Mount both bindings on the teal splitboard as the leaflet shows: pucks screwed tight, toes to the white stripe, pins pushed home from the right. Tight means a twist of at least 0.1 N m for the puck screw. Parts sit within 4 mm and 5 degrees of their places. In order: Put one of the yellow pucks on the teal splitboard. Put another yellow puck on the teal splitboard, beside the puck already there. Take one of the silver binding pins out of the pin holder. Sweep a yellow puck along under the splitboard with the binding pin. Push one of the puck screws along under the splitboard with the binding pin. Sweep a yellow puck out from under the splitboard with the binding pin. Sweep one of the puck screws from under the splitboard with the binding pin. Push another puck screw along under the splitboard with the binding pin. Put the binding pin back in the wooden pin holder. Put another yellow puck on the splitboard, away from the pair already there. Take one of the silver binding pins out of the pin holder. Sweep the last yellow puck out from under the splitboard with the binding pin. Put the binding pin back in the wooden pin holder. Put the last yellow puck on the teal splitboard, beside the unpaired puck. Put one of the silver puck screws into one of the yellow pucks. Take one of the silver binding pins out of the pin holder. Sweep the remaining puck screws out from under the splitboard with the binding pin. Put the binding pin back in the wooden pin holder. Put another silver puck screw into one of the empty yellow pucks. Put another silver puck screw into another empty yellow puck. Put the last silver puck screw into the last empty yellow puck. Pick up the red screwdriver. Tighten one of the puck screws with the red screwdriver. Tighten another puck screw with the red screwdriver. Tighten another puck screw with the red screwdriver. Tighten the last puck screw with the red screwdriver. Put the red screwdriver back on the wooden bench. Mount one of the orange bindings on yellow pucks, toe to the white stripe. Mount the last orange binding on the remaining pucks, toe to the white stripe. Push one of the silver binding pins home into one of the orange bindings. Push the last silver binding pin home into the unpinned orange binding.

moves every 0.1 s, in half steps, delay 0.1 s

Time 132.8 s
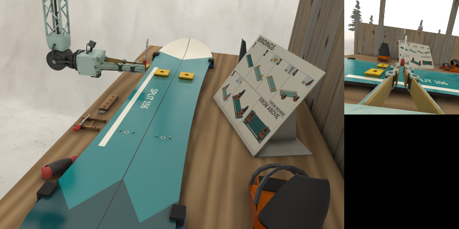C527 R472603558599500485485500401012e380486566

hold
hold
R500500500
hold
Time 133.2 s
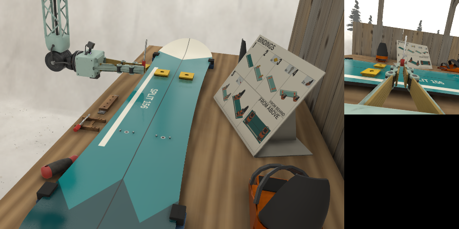C527 R472603556599500484484500401012e381486565

hold
hold
R497500477
R493500452
R489500426
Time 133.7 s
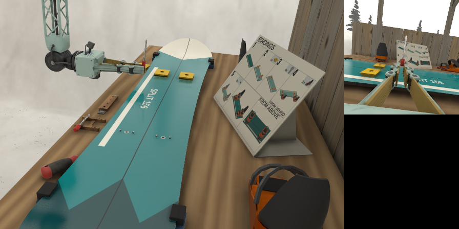C527 R471604553599500483483500401012e382486562

R485500409
R483500398
R483500396
R485500399
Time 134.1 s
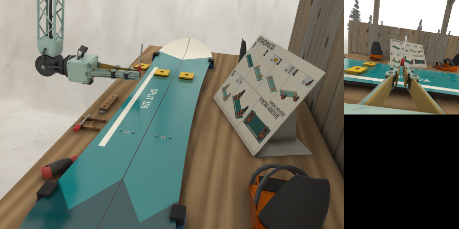C527 R468603536599501484484500401012e388485551

R486500405
R487500421
R490500442
R495500465
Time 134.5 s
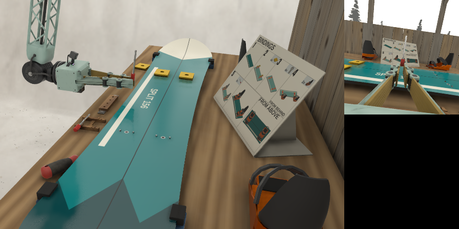C527 R464603515599500484484500401012e396486531

R499500482
hold
R500500498500502500500
hold
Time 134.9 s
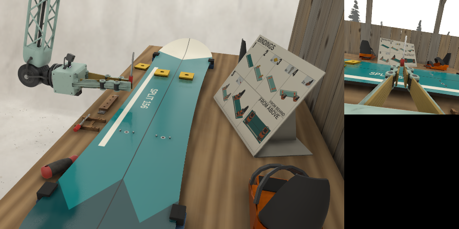C527 R464603511599500484484500401012e397487529

hold
R500472502
R497448504502500502500
R492446511508498513500
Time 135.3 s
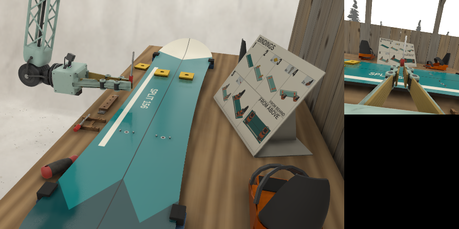C527 R464602511599499483483500401012e396485530

R489462521515494522500
R483478530522492531500
R478498537526490540500
R473512543528488545500
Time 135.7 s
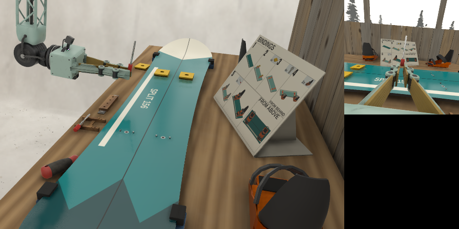C527 R462593515598513487486507401012e381464527

R473518545527488548500
R471518546525488550500
R469518548523488552500
R471516548521488552500
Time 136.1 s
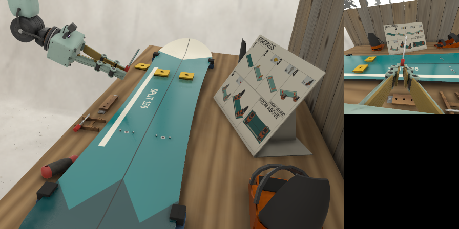C527 R457597525590543498487522403012e363444521

R471516546515490551500
R471514546511490550500
R473514547507490548500
R473514545503490549500
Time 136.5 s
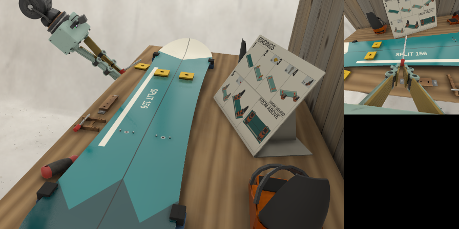C527 R450600535571570508484527405012e348432516

R473518547501490549500
R473516547497490548500
R473516547493492547500
R472514554489490549500
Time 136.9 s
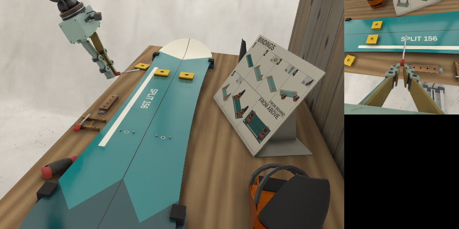C527 R444604544542590512481522404012e345430516

R473520549485490548500
R478530539486492542500
R483544532487494532500
R491558517491496519500
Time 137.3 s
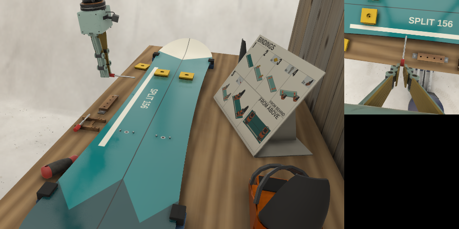C527 R438608554510599504483505402012e354437524

R497562508
R500546500
R500524500
R500508500
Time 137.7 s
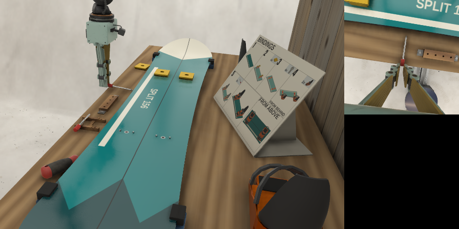C527 R437619556501600499484499401012e363446530

R502504500
R510502498
R521500497
R527500496
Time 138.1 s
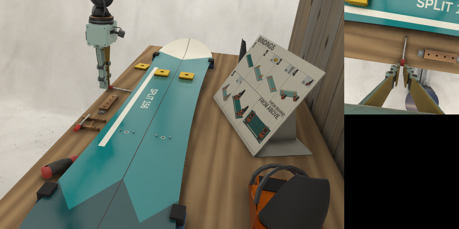C527 R437620556502600500484500401012e363447530

R527500496
R525500496500500498500
R527500496
R527500494
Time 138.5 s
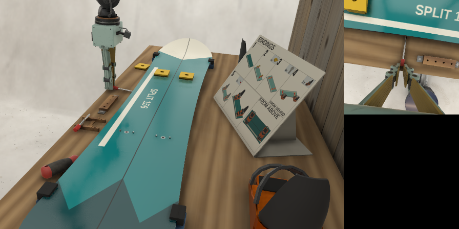C527 R443621555501600500484500401012e366449529

R527500494
R525500496
R525500496
R527500496
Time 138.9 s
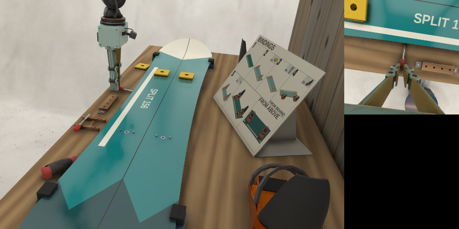C527 R449621554501600500484500401012e370452528

R527500496
R525500496
R525500496
R525502496
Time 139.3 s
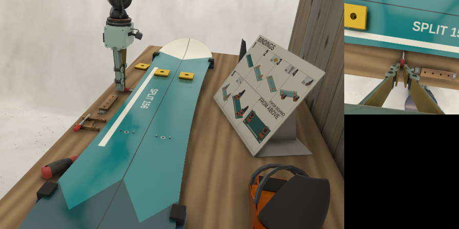C527 R454620553501600500484500401012e372454527

R527500496
R517500496
hold
R500500500
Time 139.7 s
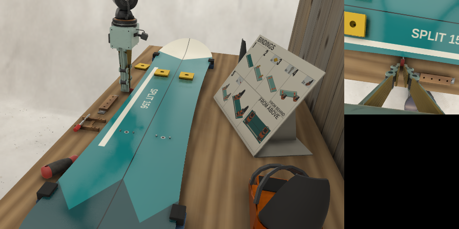C527 R459621552501600500484500401012e375456527

hold
hold
hold
R510500499
R519500495
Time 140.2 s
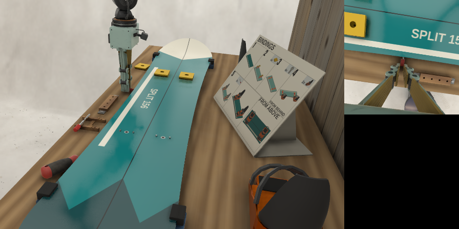C527 R459621552502600500484500401012e374456527

R515496482499500504500
R502494470501500506500
R495492463503500507500
R493496463501500504500
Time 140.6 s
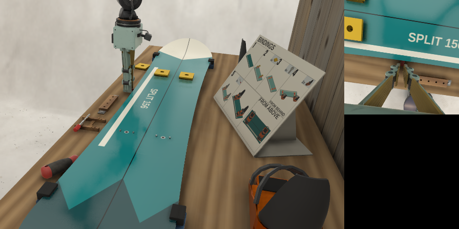C527 R462620549499600500484500401012e376458525

R495498463
R495500465
R493500465
R493500465
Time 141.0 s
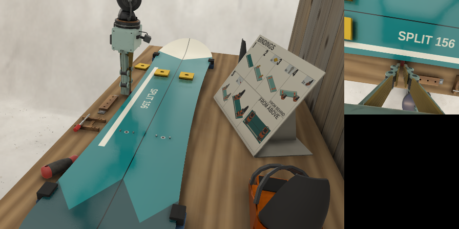C527 R460619541498600501484501401012e376456520

R493500463
R495498463
R495498463
R493500465
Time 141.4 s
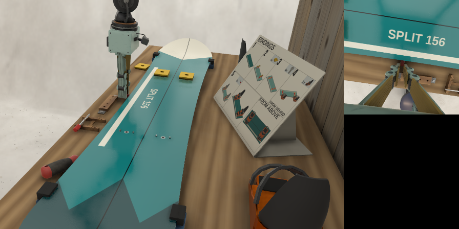C527 R459619532498600501484501401012e376454514

R493502465
R493500465
R493500463
R493500465
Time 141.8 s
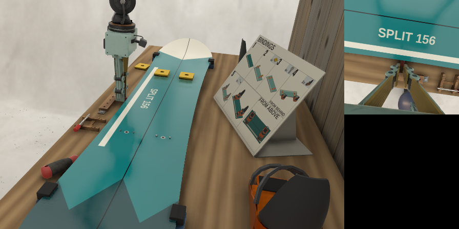C527 R458619526498600501484500401012e375453511

R493500465
R495498465498500502500
R495498463
R495500467
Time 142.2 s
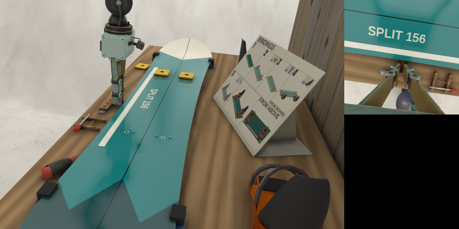C527 R456619518498600501484500401012e375452507

R496500485
R495498505
R486498512498500500500
R476498509498500498500
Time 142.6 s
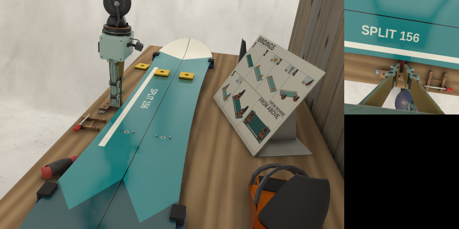C527 R455619514497600501484500401012e374451505

R473498506
R473496506500500498500
R473498506500500498500
R473498506499500494500
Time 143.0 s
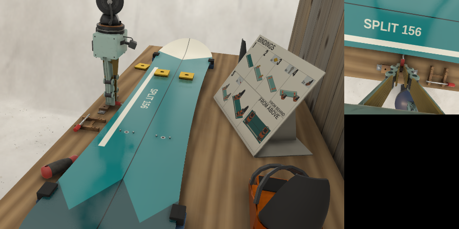C527 R449619516499600500484500401012e370447506

R471500506499500494500
R471500506499500496500
R473498504
R473498504502500502500
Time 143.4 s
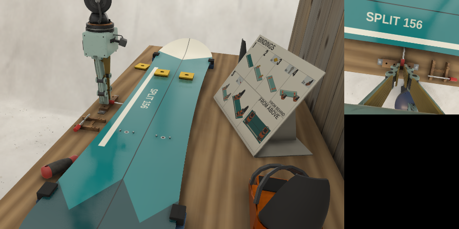C527 R444619517504600499484500401012e366444507

R473498504
R473498506
R473500506500500502500
R475500504
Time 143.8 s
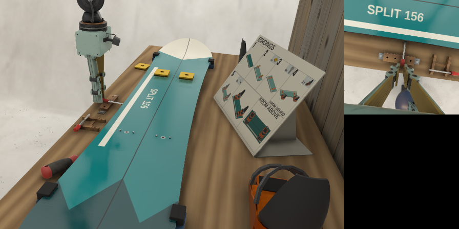C527 R438618518503600500484500401012e363441507

R473500504
R475498506
R483488506
R488476502
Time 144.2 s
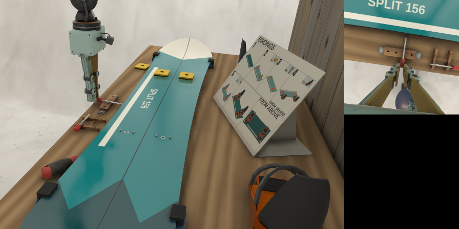C527 R433618519503600500484500401012e360439508

R477460503
R461452506
R442454510
R436464511
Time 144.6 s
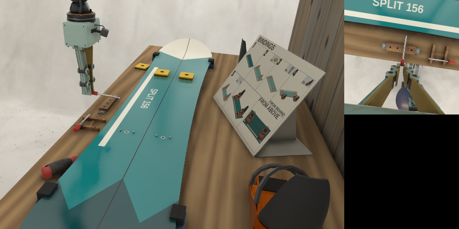C527 R428611520503600500484500401012e353434508

R456480508
R483494504
hold
hold
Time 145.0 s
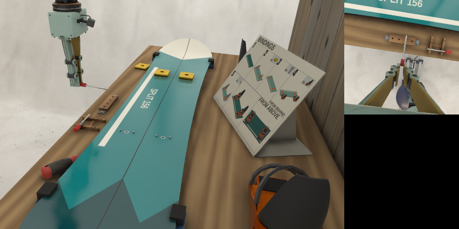C527 R418606522504600499484500401012e344428508

hold
hold
R506500527
R514500557500502498500
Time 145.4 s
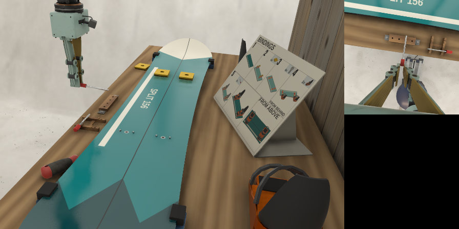C527 R419606522502600500484500401012e345428508

R521502588498504500500
R525500605500504498500
R527502615502504498500
R527502615502504498500
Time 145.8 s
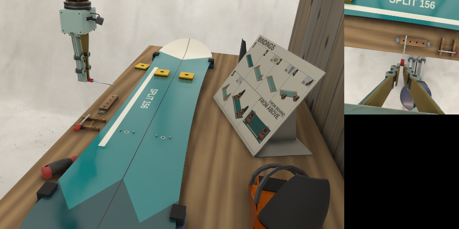C527 R423606538503600498482498402012e347431518

R529504618504504499500
R527504617505504497500
R527502617505504497500
R527502617505504497500
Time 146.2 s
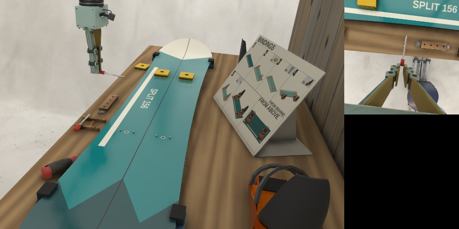C527 R429606563503600497478498402012e351437532

R529502618504504499500
R529504618505504497500
R529504618505504497500
R529504616505504497500
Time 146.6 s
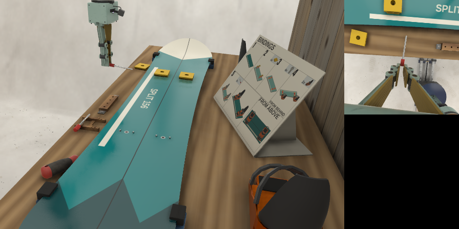C527 R434607588504600497475498403012e354445546

R529502616505504497500
R529502618505504497500
R529502618505504497500
R529504618503504496500
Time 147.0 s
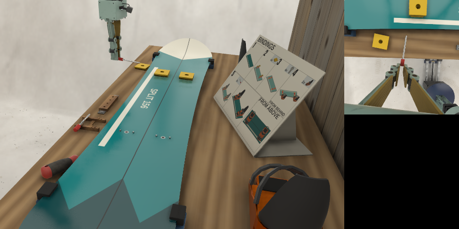C527 R440607613504600497472498404012e357455560

R529504618505504497500
R530508614505504497500
R525520593505504497500
R519538565
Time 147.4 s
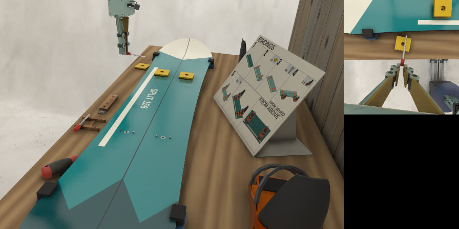C527 R446608637505600496469498405012e361469574

R511550534
R506556511
R502542498
R501524496
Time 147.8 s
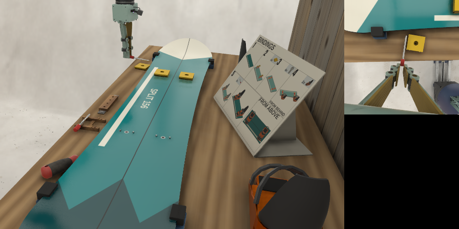C527 R448619647506600497468499405012e364479581

R501506496
R499502494
R491502478500494500500
R484500457500486500500
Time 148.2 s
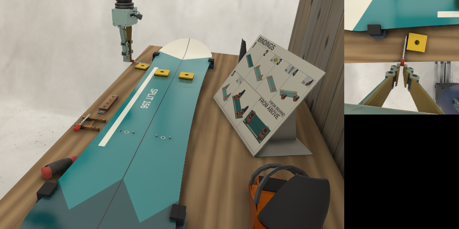C527 R448620646506600498468500405012e364479581

R480498442500474500500
R477498434500464502500
R478498432498460502500
R484498429498462502500
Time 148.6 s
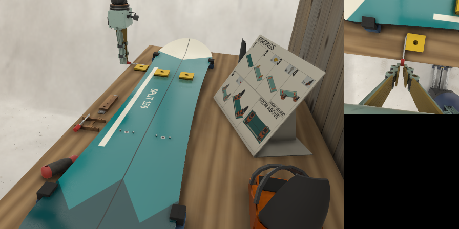C527 R444621635507600500486501401012e362470574

R490500430498462502500
R496500429498460502500
R503500428496460501500
R507498428496460501500
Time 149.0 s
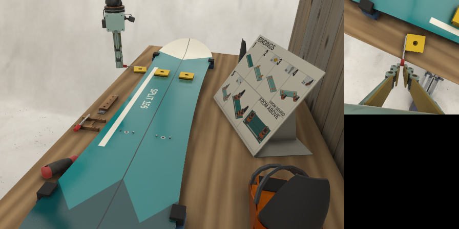C527 R442621620507600502516501401012e361462565

R510500431498464502500
R514500435498470502500
R520498444498482502500
R521500453
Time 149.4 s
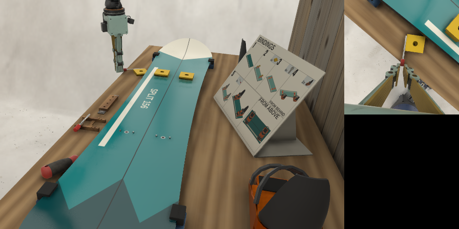C527 R444620605506600503541501409012e363458556

R520500459498500500500
R520500460
R520500459
R520500459
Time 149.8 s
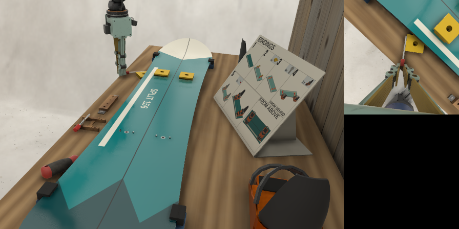C527 R448620596506600503544500410012e366458550

R520500459
R520498460
R511500477
R503500492
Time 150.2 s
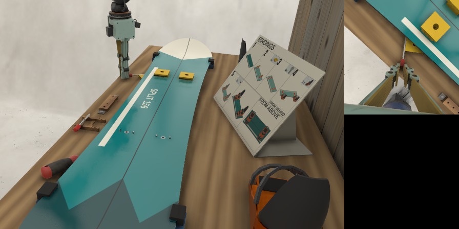C527 R453620587505600503544500410012e369458545

hold
R500500500
R503500496
R509500483
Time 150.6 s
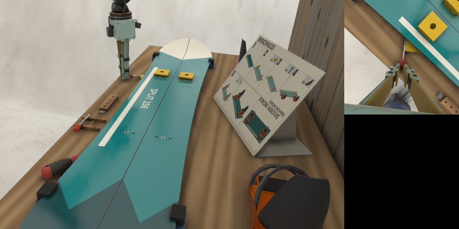C527 R453620586506600503544500410012e369458545

R515500468
R520500459
R520500459
R520500459
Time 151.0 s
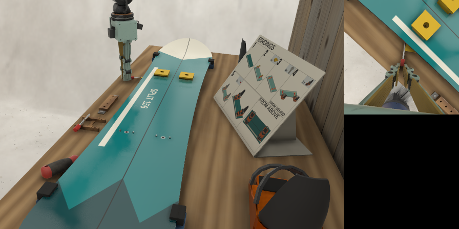C527 R456620580506600503544500410012e370458542

R520500459
R520500460498502500500
R519500464498506500500
R518500474498514498500
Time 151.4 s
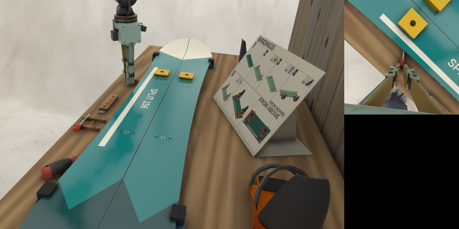C527 R460620572505600503543500410012e373458536

R515498480498520498500
R515498484498522500500
R515500484500522500500
R515500484500522500500
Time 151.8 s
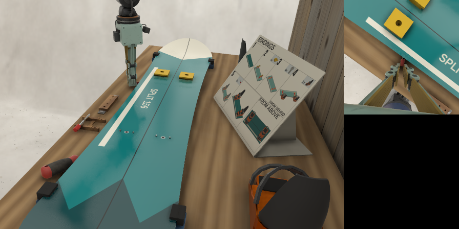C527 R464620567506600501531500405012e375459534

R511500481500524498500
R507500483500524498500
R505500481500522500500
R503498480500522500500
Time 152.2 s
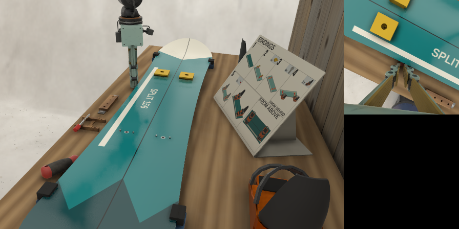C527 R466620563506600501514500401012e376459532

R501500480500524500500
R501500480500524500500
R501500480498524500500
R499500478498522500500
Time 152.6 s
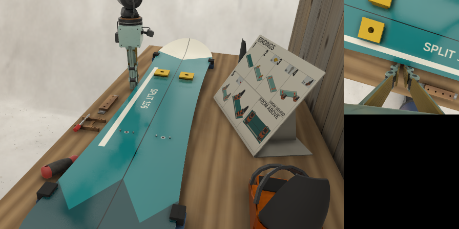C527 R466620559506600500497500400012e376459530

R498500475498518500500
R497498467
R494500459
R493500454
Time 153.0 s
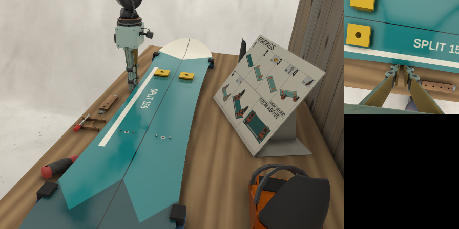C527 R466620553507600498484499401012e376458528

R492500456
R493500465500500502500
R496500471
R498500475
